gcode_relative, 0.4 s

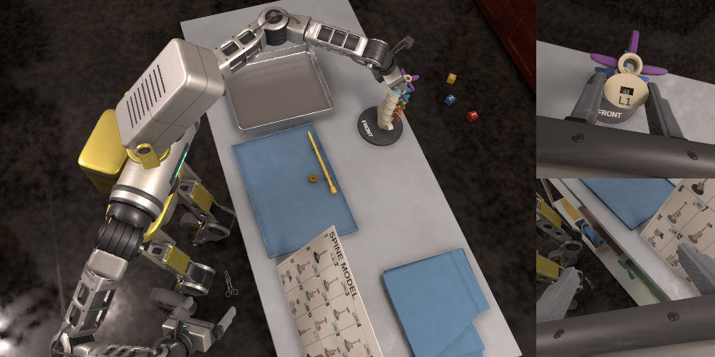R 283 -286 262, 18 78 -60, 95 3 32, 110. L 598 524 269, 47 33 -82, 58 -81 1, 43. Base. Camera 472 -455 1477, -12 41 -91, 95 30 1

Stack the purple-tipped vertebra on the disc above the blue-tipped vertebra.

T2 G91 G1 X0.2 Y-0.2 Z-19.5 A0.0 B0.0 C0.0 S33.0
